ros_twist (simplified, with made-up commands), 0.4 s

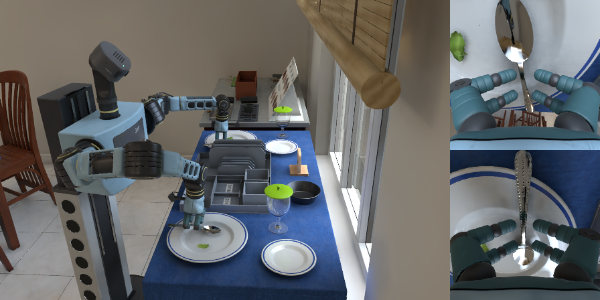R 340 -37 777, -8 -1 -100, -15 99 0, 21, tips 19 -19 109, 19 18 109, -19 18 109, -19 -18 109. L 216 652 777, -8 -2 -100, 29 -96 0, 22, tips 19 19 110, 19 -19 109, -19 -19 109, -19 19 109. Base. Camera 802 -1076 1591, -28 86 -42, 96 29 -4

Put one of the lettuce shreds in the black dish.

right_twist: {linear: {x: 0.130, y: -0.116, z: 0.033}, angular: {x: 0.05, y: -0.13, z: 0.53}}
right_gripper: {position: 0.027}
right_thumb: {thumb_x: 0.000, thumb_y: 0.000, thumb_z: 0.000}
right_index: {index_x: 0.000, index_y: 0.000, index_z: 0.000}
right_middle: {middle_x: 0.000, middle_y: 0.000, middle_z: 0.000}
right_ring: {ring_x: 0.000, ring_y: 0.000, ring_z: 0.000}
left_twist: {linear: {x: 0.014, y: 0.160, z: 0.038}, angular: {x: 0.01, y: -0.01, z: 0.28}}
left_gripper: {position: 0.041}
left_thumb: {thumb_x: 0.000, thumb_y: 0.008, thumb_z: 0.004}
left_index: {index_x: 0.000, index_y: -0.009, index_z: 0.005}
left_middle: {middle_x: 0.000, middle_y: -0.009, middle_z: 0.005}
left_ring: {ring_x: 0.000, ring_y: 0.009, ring_z: 0.005}
cmd_vel: {linear: {x: 0.000, y: 0.000}, angular: {z: 0.000}}
